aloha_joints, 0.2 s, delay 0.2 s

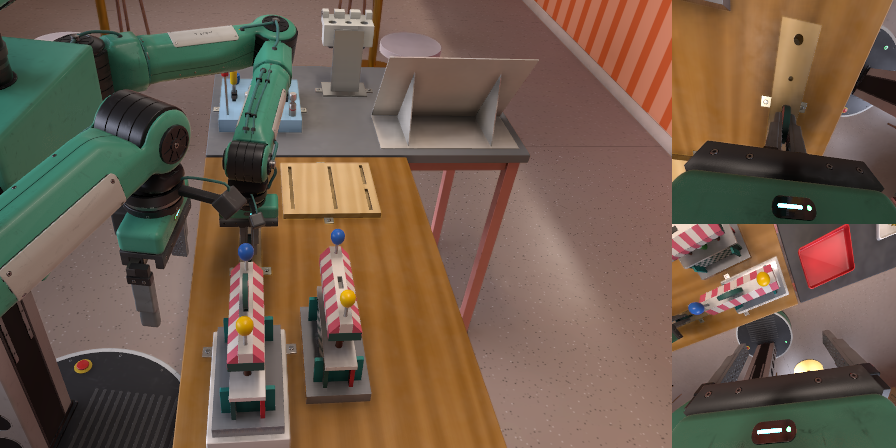R joints 132 62 -100 126 -58 101 -115, 392 -274 357, 0 0 -100, 0 -100 0, 110. L joints 90 38 -103 128 82 -80 11, 414 115 69, -1 0 -100, -98 -18 1, 7. Torso joints 594. Base. Camera 604 -783 890, -2 77 -63, 99 8 7
[1.567, 0.656, -1.801, 2.231, 1.427, -1.393, 0.195, 0.06, 2.309, 1.090, -1.742, 2.207, -1.008, 1.758, -2.000, 1.00, 0.594, 0.000, 0.000, 0.000]

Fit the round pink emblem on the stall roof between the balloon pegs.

[1.578, 0.659, -1.791, 2.236, 1.444, -1.401, 0.194, 0.00, 2.309, 1.090, -1.742, 2.207, -1.008, 1.758, -2.000, 1.00, 0.594, 0.000, 0.000, 0.000]
